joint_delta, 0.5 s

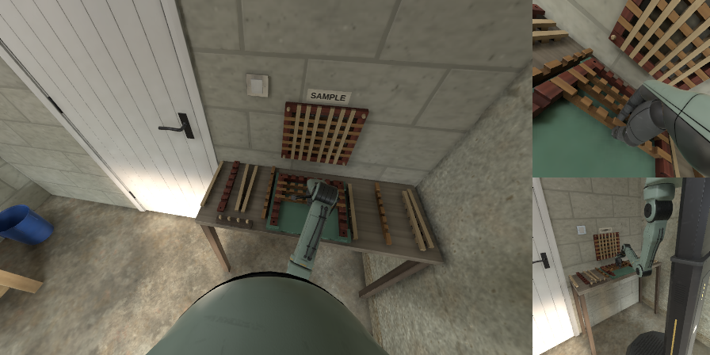R joints 23 14 102 9 -78 -14, 632 -185 39, 4 -2 -100, 99 -15 4, 5, tips 20 40 149, 21 74 150, 8 54 76, -13 52 68. Torso joints 619. Base. Head 1 49. Camera 108 2 796, 66 1 -76, 2 -100 0

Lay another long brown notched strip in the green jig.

R500500503500497500503t500497500i499502500m500499507r500499506 B500500500 E500501
